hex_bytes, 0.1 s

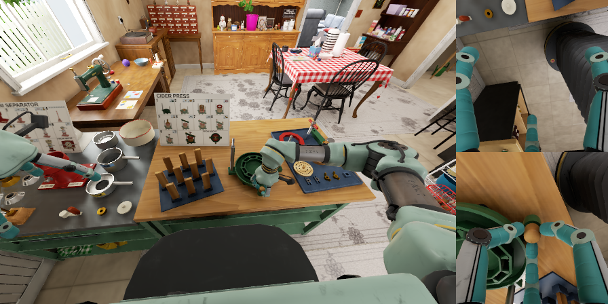R 163 603 339, 1 100 -1, -82 1 -57, 25, tips 0 -21 146, 17 11 146, -17 10 146. L -378 300 161, 0 100 0, 90 0 43, 142, tips 0 82 147, 71 -41 147, -71 -41 147. Base. Head -4 47. Camera 665, 1 73 68, 100 -2 0

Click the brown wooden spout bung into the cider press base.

85974579C7FF8028B1CD180080080080C807800800800800800800800800800800000800800800800800800800800800800800800800800
